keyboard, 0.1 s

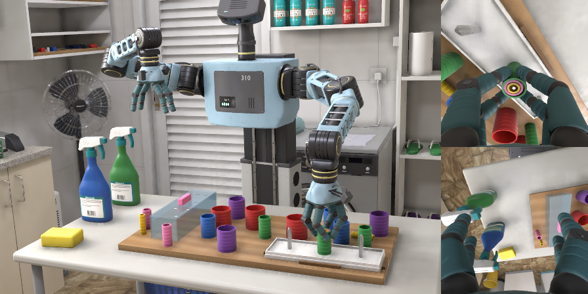R -228 246 1797, 0 100 0, 85 0 -53, 112, tips 19 -66 131, 19 66 131, -19 66 131, -19 -66 131. L 233 501 1296, 0 100 3, -88 1 -47, 4, tips 20 9 130, 19 -11 130, -19 -14 130, -19 14 130. Base. Camera 1414, -1 21 98, 100 4 0

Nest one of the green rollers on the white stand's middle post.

L> d1 r6 z33 thumb 0 8 1 index 0 -9 1 middle 0 -9 1 ring 0 9 1
